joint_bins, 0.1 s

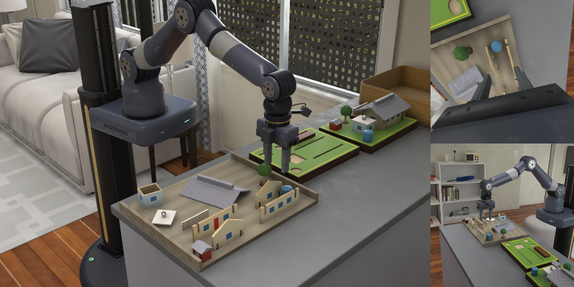R joints 8 60 48 0 72 -88, 667 -82 150, -1 0 -100, 98 -17 -1, 52. Torso joints 544. Base. Camera 1343 -1107 822, -59 68 -44, 77 64 -3

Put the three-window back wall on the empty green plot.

128 128 128 128 128 128 121 128 132 120 128
